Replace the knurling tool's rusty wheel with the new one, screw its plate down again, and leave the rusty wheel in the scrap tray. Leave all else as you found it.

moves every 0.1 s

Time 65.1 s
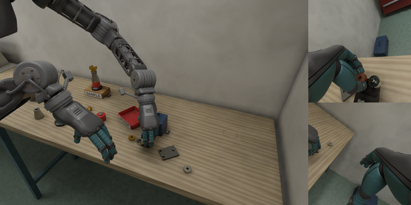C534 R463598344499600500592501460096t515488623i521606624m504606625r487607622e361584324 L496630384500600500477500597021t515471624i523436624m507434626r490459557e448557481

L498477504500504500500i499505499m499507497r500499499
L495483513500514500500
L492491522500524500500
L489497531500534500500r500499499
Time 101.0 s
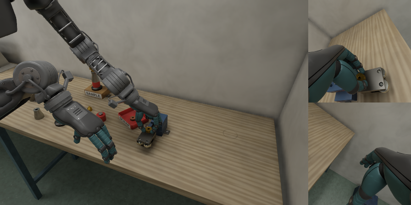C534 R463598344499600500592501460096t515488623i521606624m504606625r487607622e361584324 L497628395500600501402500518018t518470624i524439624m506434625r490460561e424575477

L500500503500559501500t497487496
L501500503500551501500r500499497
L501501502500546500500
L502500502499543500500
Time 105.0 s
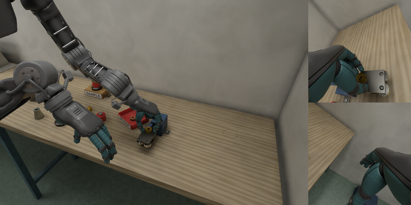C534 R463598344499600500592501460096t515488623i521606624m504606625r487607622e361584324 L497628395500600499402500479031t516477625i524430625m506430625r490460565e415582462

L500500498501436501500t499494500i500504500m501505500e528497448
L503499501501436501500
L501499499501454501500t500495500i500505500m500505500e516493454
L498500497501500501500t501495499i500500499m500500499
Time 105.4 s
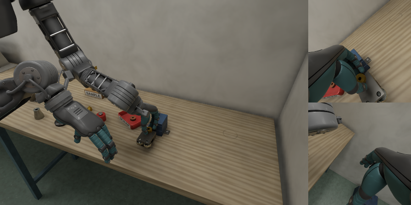C534 R463598344500600500592501460096t515488623i521606624m504606625r487607622e361584324 L498628395501600499448499414024t514473625i524434625m507433626r490460566e422581441

L499500500502542500500t501491497i500502499m499504498r500500498
L497501501501561500500t501486496i499504499m500508497r500500497e497498568
L497501500501564500500t500483495i499506499r500500497
L498500501501565500500t498485496m500508498r500500497
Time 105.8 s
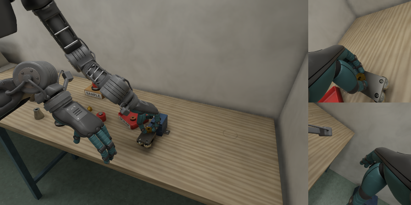C534 R463598344499600500592501460096t515488623i521606624m504606625r487607622e361584324 L497628395500600500406500467019t517470624i523437624m506434625r490460563e422580463

L499500501501565500500t497485495i500504499r500500497e516471566
L499501502500564501500m500509497r500500497
L500500502500561501500r500500497
L500500502500553500500t496486496r500499497
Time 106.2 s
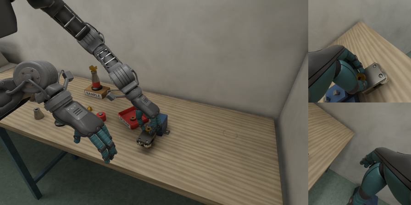C534 R463598344500600500592501460096t515488623i521606624m504606625r487607622e361584324 L497628395500600501415500552018t517469624i524438624m507434625r490460559e431567486

L501500502500546500500
L502501502499543501500
L503501502500541501500t497487496i499502499m499508497r500499499e531470503
L503500502500539500500
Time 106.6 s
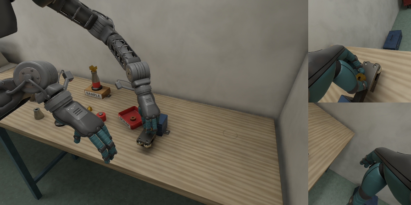C534 R463598344500600500592501460096t515488623i521606624m504606625r487607622e361584324 L496628395500600500454500589019t516470624i524438624m507434625r490459557e443554491

L504500502500539500500t497488496r500499499
L504500501500542500500t497487496r500499499
L504500500500545500500t496486495i500504499
L504500500500549500500
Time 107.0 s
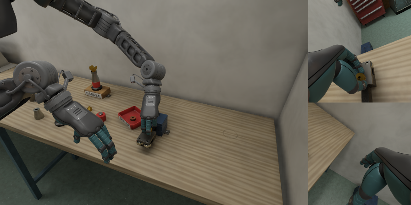C534 R463598345499600500592501460096t515488623i521606624m504606625r487607622e361584324 L496628396500600501517499599019t516469624i523437624m506434625r490457556e450552484

L504500499500556500500
L504500499500562500500m500509497
L504500498500564500500
L503500497500565500500t497492498i499502500m500506499
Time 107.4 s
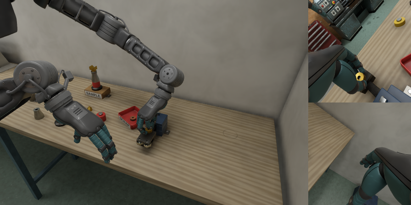C534 R463598345499600500592501460096t515488623i521606624m504606625r487607622e361584324 L497629397500600500583500556018t516469623i524438624m506434625r490457556e459552464

L503500496500565500500t499499500i500501500m500501500e519485437
L503500496500546500500t500502500i500498500m500499500
L502499497500501500500t500504500i500496500m500496500
L500499499500460500500
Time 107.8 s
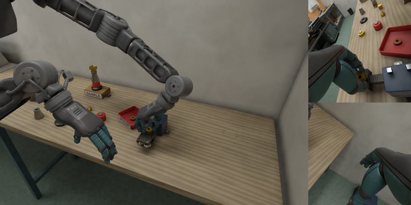C534 R463598344499600500592501460096t515488623i521606624m504606625r487607622e361584324 L498629395500600499600500505024t517472624i524433625m506432625r490457556e463548449

L500499502500440501500m500499500
L499499501500436501500e480509560
L499499500499436501500
L499498500499439501500
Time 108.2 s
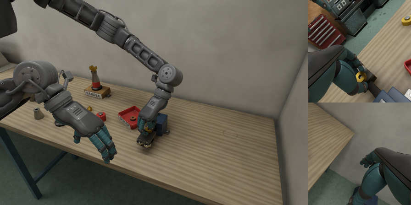C534 R463598344499600500592501460096t515488623i521606624m504606625r487607622e361584324 L498629396500600501562499579027t517473624i524433625m506431625r490457556e456552472

L499499500499445501500t499501500r500501502
L499499499499450500500
L499499499499454500500e479500529
L498499498499456500500t500501500r500500501e473512519
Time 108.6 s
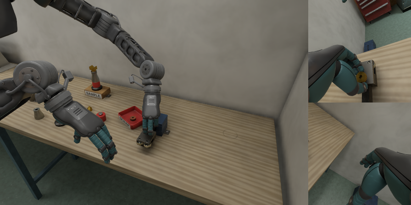C534 R463598344499600500592501460096t515488623i521606624m504606625r487607622e361584324 L497628396500600501494499600028t516474624i524432625m506431625r490458558e447552488

L498500497499458500500e464527507
L498500498499457500500m500499500r500500501e460534498
L499501499500456500500t499501500i500498500r500501504
L501501499500454500500i500498501r500501505
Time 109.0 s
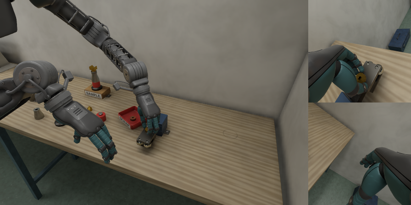C534 R463598344499600500592501460096t515488623i521606624m504606625r487607622e361584324 L497628395500600500438500579029t516475624i524432625m506430625r490459559e433563489

L501500499500448500500t499502501i500498501r500501505
L501501499500441500500r500501504
L500501499500437500500i500499500
L501501498501436501500
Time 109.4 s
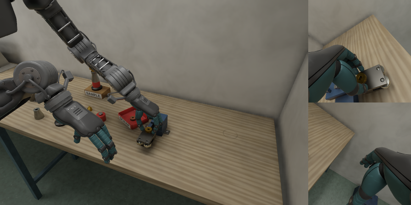C534 R463598344499600500592501460096t515488623i521606624m504606625r487607622e361584324 L497628395500600499401500513032t515477625i524430626m506430625r490460565e418578473

L501501499501436501500e492518428
L500501498501436501500t500495500i500504500m500504500e516504440
L501500499501436501500t500494500i500505500m500505500e526496444
L502499500501437501500t500494500i500505500m500505500
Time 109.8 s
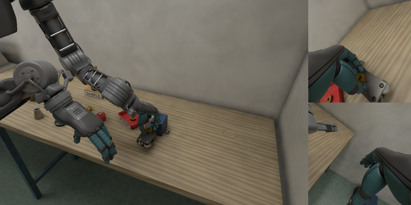C534 R463598345499600500592501460096t515488623i521606624m504606625r487607622e361584324 L498628395501600499428500431026t515474625i524433626m506433625r490460566e419582448

L500499498501456501500t500496499i500501500m500501500
L498500498501480501500t501490497i499503499m500502499r500499499
Lt502486496i499505498m500506497r500500497
Lm500507497
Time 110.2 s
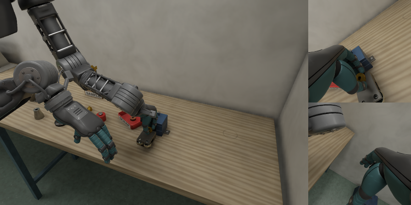C534 R463598344499600500592501460096t515488623i521606624m504606625r487607622e361584324 L498628395501600499460500408021t516471624i523436625m506434625r490460564e422581436

L499500500501502501500t500485496i499505499m500508497r500500497
L500500500501520501500t499491497i500502499m500506498r500500497
L499500500500543500500e494505548
L498500501500559500500t499492498r500500497
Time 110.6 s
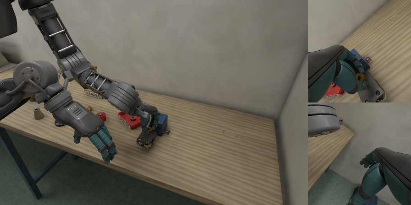C534 R463598344499600500592501460096t515488623i521606624m504606625r487607622e361584324 L498628395500600500437500423020t516470624i523437624m506434625r490460561e421582444

L498500501500564500500t500489497
L499500501500564500500t499487497i499503500r500499497e504486573
L499500501500564500500t499486496i499504499m499507497
L499500501500564500500
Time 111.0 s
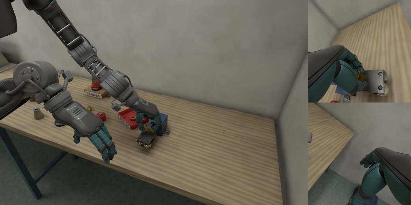C534 R463598344499600500592501460096t515488623i521606624m504606625r487607622e361584324 L497628395500600501400500500019t517470624i523437624m506434625r490459557e423577472

L500500501500564500500t498487496r500499499
L500499502499558500500e534457544
L501500502499550500500
L502500502499545500500t498487496r500499499
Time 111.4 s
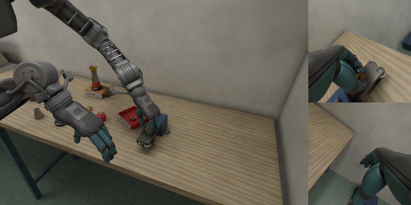C534 R463598344500600500592501460096t515488623i521606624m504606625r487607622e361584324 L496629395500600501431499573019t516470624i523437624m505434625r490458556e435562489

L502499501499542500500
L503500501499539500500
L503500501500538500500
L504499501500540500500
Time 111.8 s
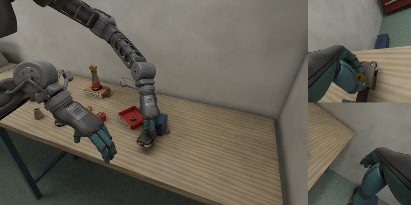C534 R463598345499600500592501460096t515488623i521606624m504606625r487607622e361584324 L496629396500600501481499598019t516469624i523437624m505434625r490457556e445553489

L504499500500544500500t497487496
L504499500499547500500
L504500499500553500500
L504500499500559500500t496488496
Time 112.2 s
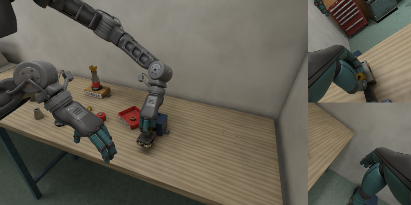C534 R463598345499600500592501460096t515488623i521606624m504606625r487607622e361584324 L497629396500600500544499590019t516469624i523437624m506434625r490457555e452553477

L503500498500563500500
L503500497500564500500t496490497i500504499m501506498e527488436
L503500497500565500500t499496499i500501500m500503499
L503499496501559500500t501501500i500499500m500499500
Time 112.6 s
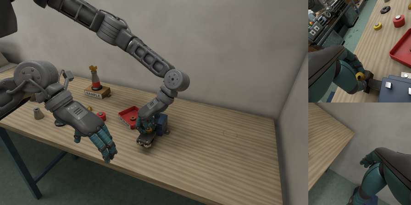C534 R463598345500600500592501460096t515488623i521606624m504606625r487607622e361584324 L498629396500600499597500523020t516469624i524436624m506433625r490457555e462550454

L501499497501520500500t500503500i499497500m499498500
L500500498501473500500t499503500i500497500m500497500
L500500502500444501500m500499500e488510549
L500499501499437501500
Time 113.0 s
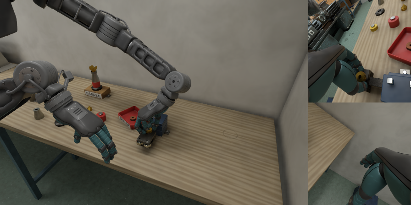C534 R463598345499600500592501460096t515488623i521606624m504606625r487607622e361584324 L498629396500600500593499536026t516473624i524433625m506430625r490457555e461551457

L499498500499436500500
L499499500499436500500
L499499500499442501500t500502500r500500501
L499499499499448501500r500501503e479495540
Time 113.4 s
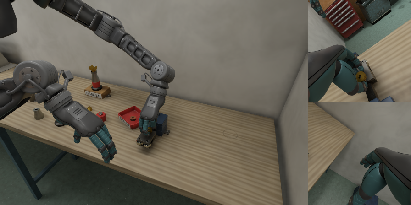C534 R463598345499600501592501460096t515488623i521606624m504606625r487607622e361584324 L497629396500600501533499594026t516473624i524432625m506431625r490457556e451554480

L499498498499453500500t500502500i499500500
L499499499499457500500r500501503e482499524
L498500499499460500500i500499500m500499500r500501503
L499500498499461500500t500501500
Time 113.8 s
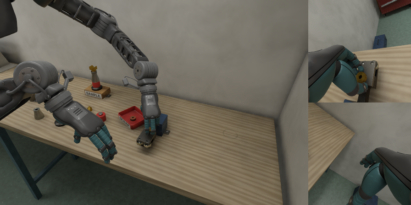C534 R463598344499600500592501460096t515488623i521606624m504606625r487607622e361584324 L497629396500600501472499596028t516475624i523432625m506431625r490459560e444553490

L499500498499461500500
L500500498500460500500t499501501i500499501r500501503
L500500498500459500500t499501501r500501504
L501500499500452500500m501500501
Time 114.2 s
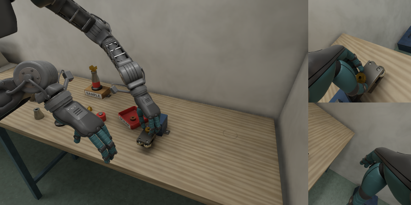C534 R463598344499600500592501460096t515488623i521606624m504606625r487607622e361584324 L497628395499600500426500567031t515476624i524430625m506430625r490460563e436561490

L501501499500443500500i500499500r500500502
L501500499500437500500r500500502
L501500499501435500500
L502500500501435500500
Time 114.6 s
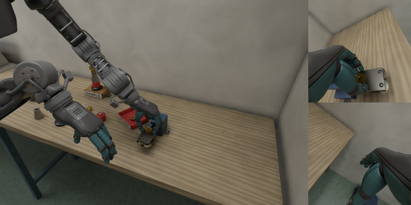C534 R463598344499600500592501460096t515488623i521606624m504606625r487607622e361584324 L497628395500600499400500490031t515476625i524430625m507430626r490460566e424577471

L501500499501436500500t500496500i500504500m500504500e496517426
L501500499501436501500t500494500i500505500m500506500
L501500500501439501500i500505500
L500500499501476501500t500496499i500501500m500502499
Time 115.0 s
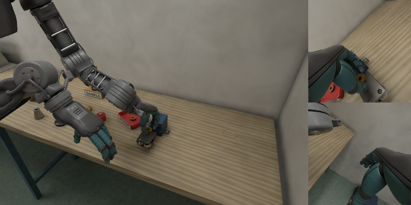C534 R463598344499600500592501460096t515488623i521606624m504606625r487607622e361584324 L498628395501600499444499417024t515473625i524434625m507434626r490460566e422581443

L499500499501524501500t501491498i499503499m499504498r500500498e500500526
L498501501501555500500t502486495i499505498m499509496r500500497
L497501501501563500500t500486496i499505498r500500497
L498501500501564500500t498485495i500504499r500500497e505484572
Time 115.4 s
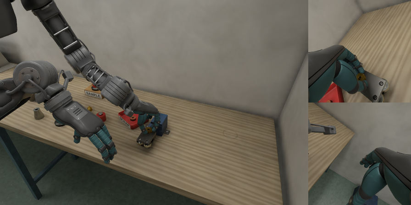C534 R463598344499600500592501460096t515488623i521606624m504606625r487607622e361584324 L497628395500600500410500457019t518470624i523437624m506435625r490460564e422580460

L499500501501565500500r500500497
L499500502500565500500t496486495i500504499m500508497r500500497
L499500502500564500500t496486496r500500497
L500500502500557500500
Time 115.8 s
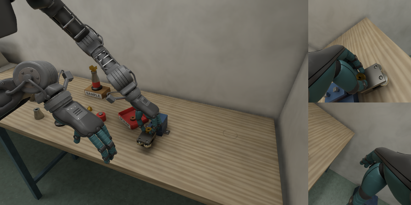C534 R463598344499600500592501460096t515488623i521606624m504606625r487607622e361584324 L497628395500600501410500544018t517469623i524438624m506434625r490460560e430568484

L501500502500549500500t496487496i499504499r500499497
L502500502499544501500
L503500502499541501500e532467506
L503500502500538500500r500499499
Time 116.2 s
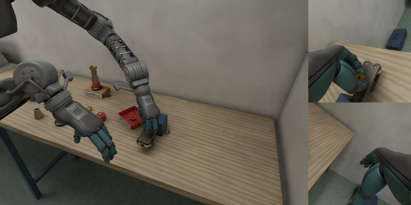C534 R463598345500600500592501460096t515488623i521606624m504606625r487607622e361584324 L496629395500600500454500589018t516469624i523438624m506434625r490459557e442554491

L504500502500537500500
L504500501500539500500
L504500501500542500500t496486496r499498499
L504500500500545500500
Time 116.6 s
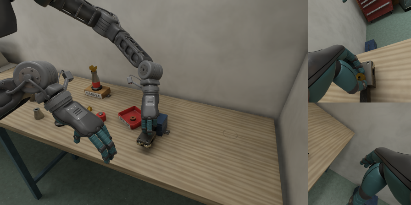C534 R463598345499600500592501460096t515488623i521606624m504606625r487607622e361584324 L496629396500600501507499600018t517469624i523438624m506434625r490458556e449551486

L505500500500550500500
L504500499500557500500
L504500498500562500500t495486496
L504500497500564500500t495487496
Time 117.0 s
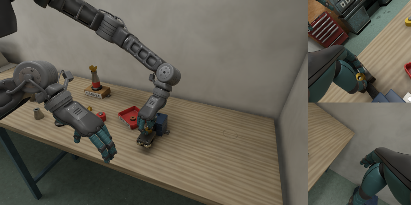C534 R463598345499600500592501460096t515488623i521606624m504606625r487607622e361584324 L497629396500600501574499568018t517469624i524438624m506434625r489456555e457552468

L503500497500565500500t497494498i500502499m500504499
L503500496500564500500t501500500i500499500m500500501e518485439
L503500496500549500500t500502500i500498500m500498500
L502499497501525501500t500504500i500496500m500496500
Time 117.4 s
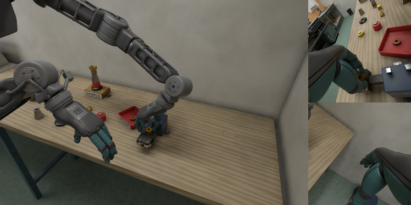C534 R463598344500600500592501460096t515488623i521606624m504606625r487607622e361584324 L498629396500600499600500492022t518471624i524435625m506432626r489456555e463547446

hold
L501499499500501500500m500499500
hold
hold
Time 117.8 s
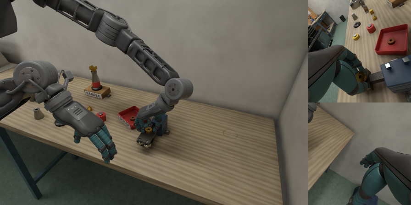C534 R463598344499600500592501460096t515488623i521606624m504606625r487607622e361584324 L498629396500600500599500485027t517474624i524432624m506430625r489456555e464547444

L500499500500496500500
L499499500500475500500
L499500501500453500500
L499500503500440501500i499501500
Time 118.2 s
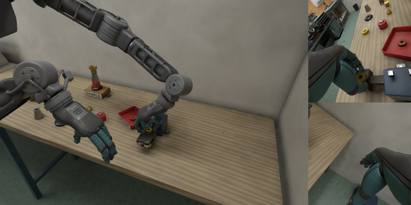C534 R463598344500600500592501460096t515488623i521606624m504606625r487607622e361584324 L498629395500600500598499517027t517474624i524432624m506430625r489456555e462549452

L499500502499436501500e481510562
L499500501499436500500t499501500r500501502
L499499501499437500500
L498499499499443500500
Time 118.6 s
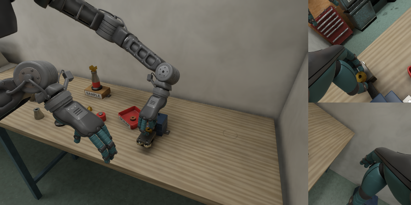C534 R463598345499600501592501460096t515488623i521606624m504606625r487607622e361584324 L497629396500600501549499587028t516474624i523432625m506430625r489457557e454552476

L499499499499450500500t500501500
L499500499499454500500
L498500499499456500500i500499500r500501501e477506522
L497500498498456500500e467522512
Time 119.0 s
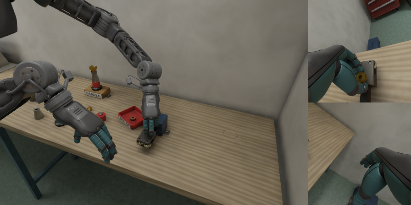C534 R463598344500600501592501460096t515488623i521606624m504606625r487607622e361584324 L497629396500600501484499599029t516475624i523432625m506430625r489458558e446552489

L498500498499456500500e459534502
L499500499499455500500r501501504
L500500499500455500500t499501501i500499501r501501505
L501500499500451500500i500498501r500501505
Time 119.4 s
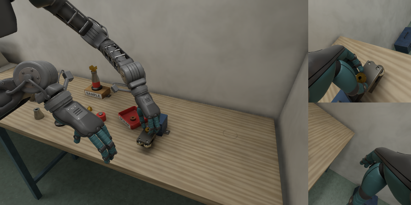C534 R463598344499600500592501460096t515488623i521606624m504606625r487607622e361584324 L497628396500600500430500571030t516476624i523431625m506430625r490459561e431565488

L501501498500444500500t499501500r500501504
L500501498500438500500m501499500
L501501499501435501500r500500502
L501500500501435501500e485524427
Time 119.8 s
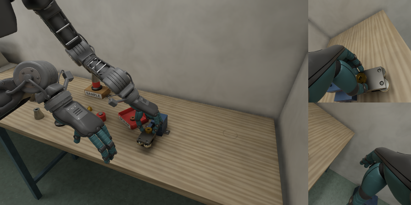C534 R463598344499600500592501460096t515488623i521606624m504606625r487607622e361584324 L497628395500600499400500497032t515476624i523430625m506429625r490460565e417580468

L500500498501436501500e508509436
L500500499501436501500t500495500i500505500m500505500e523498443
L503500500501436501500
L501500499501463501500i500505500m500505500
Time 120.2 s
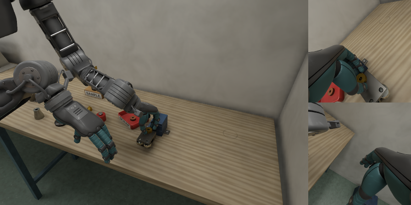C534 R463598345500600500592501460096t515488623i521606624m504606625r487607622e361584324 L498628396501600499440499420027t515475625i523433626m507433625r490460566e421582444

L498500498501510501500t500497499i500501499m500500499e502500510
L498501501502547500500t501494498i500502499m500503498r500500498
L497501501501562500500t501488496i500505498m499506497r500500497
L497501499501564500500t501484496i499506499m499507498r500500497e502488573
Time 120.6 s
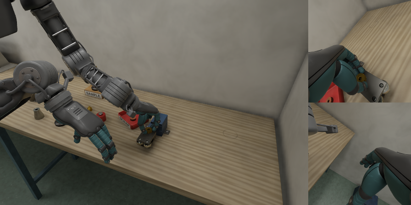C534 R463598344499600500592501460096t515488623i521606624m504606625r487607622e361584324 L498628395500600500413500451021t517471623i523437624m506434624r490460564e421581456

L498500501501565500500r500500497
L498500501500565500500t499487497i499505499m500508498r500500497
L499500501500564501500t498487496r500500497
L499500502500560501500t497487496r500499497e533458546
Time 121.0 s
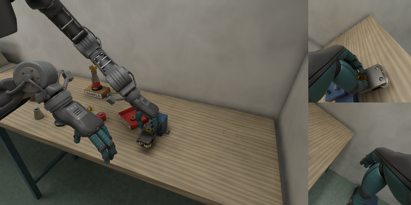C534 R463598344500600500592501460096t515488623i521606624m504606625r487607622e361584324 L497628395500600501407500537019t518470624i523437625m506434625r490460560e427571482

L500501502500552501500r500499497
L500501502499546501500
L501501502499543500500r500499498
L502501502500541500500
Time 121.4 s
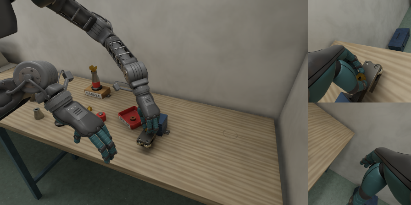C534 R463598344500600500592501460096t515488623i521606624m504606625r487607622e361584324 L496629395500600500452500587019t517470624i523438625m506434625r490458557e440556491

L502501502500539500500
L503501501500539501500r500499499
L503500501500543500500
L503500501500546500500
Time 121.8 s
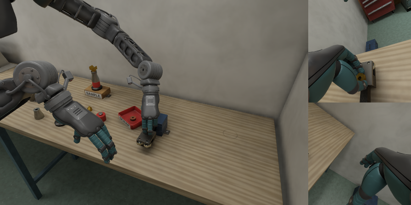C534 R463598344499600500592501460096t515488623i521606624m504606625r487607622e361584324 L497629396500600500505500600019t518470624i523437625m506435625r490457556e448553486

L503501500500552500500
L503501500500558500500t496488496e528497450
L503500499500563500500
L503500499501564500500
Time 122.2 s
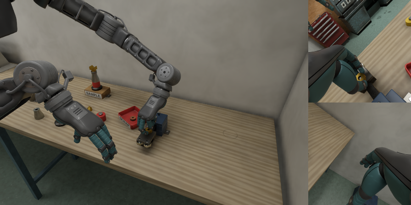C534 R463598345500600500592501460096t515488623i521606624m504606625r487607622e361584324 L497629396500600500574500568019t517470623i523437625m506434625r490457556e457552468

L503501498501565500500t498494499i500503500m500504499
L503501497501564500500t501500500i500499500m500501500
L502500497500534500500t501503500i500498500m500498500
L501500498500486500500t500504500i500497500m500497500e499500509
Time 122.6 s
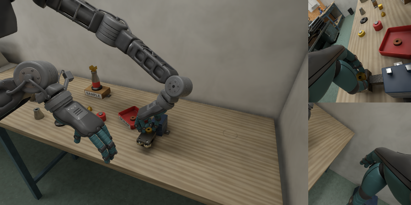C534 R463598344499600500592501460096t515488623i521606624m504606625r487607622e361584324 L498629395500600499600500498023t519472624i524434625m506433625r490457556e463549448

L500499502500450501500m500497500
L499499501500438501500
L499499499500436501500i499500499
L499499499499436500500e474505561
